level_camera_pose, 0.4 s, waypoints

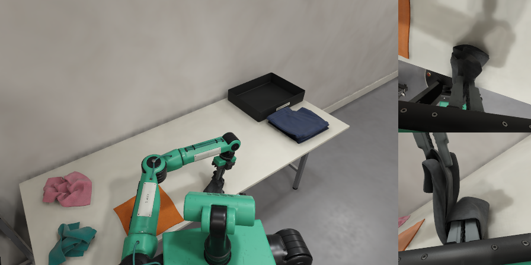R 52 1159 890, -55 1 84, 77 39 50, 4. L 66 1068 906, -25 95 -17, 78 30 54, 7. Base. Camera 2039, -2 65 76, 100 3 0
R513790473445501584577539550004 L516767476475595483578530554007 B500500500

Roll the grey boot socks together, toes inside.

R510790471445501584576543549000 L517771477466591478576541551006
